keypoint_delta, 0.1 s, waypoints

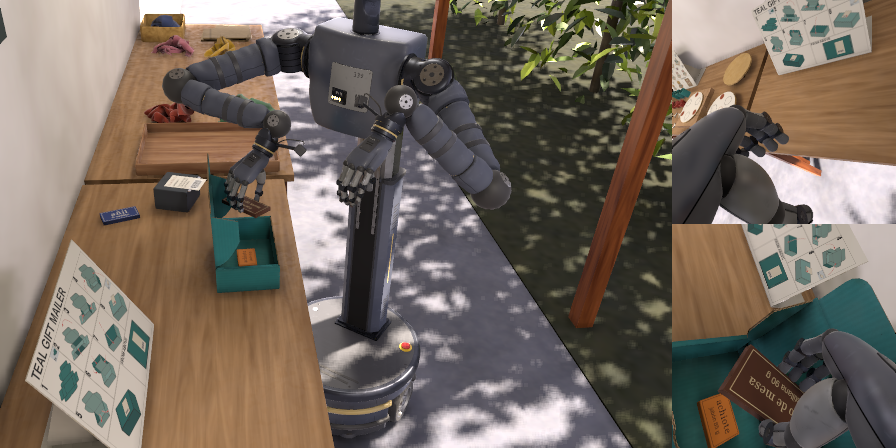R -191 856 1459, -10 99 4, -61 -3 -79, 50, tips 15 14 124, 21 79 125, 4 79 126, -13 74 122, -28 75 109. L 83 698 1259, 0 100 0, 71 0 71, 68, tips 15 -5 125, 21 -88 126, 4 -88 126, -13 -89 122, -27 -90 108. Base. Camera 1062, 3 53 85, 100 -5 0

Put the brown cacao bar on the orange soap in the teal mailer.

R500499500491500489508500511t500525495i500487498m501491498r499497500l500500500 L500500500503500504497500496t500500500i500500500m500500500r500500500l500500500 B500500500
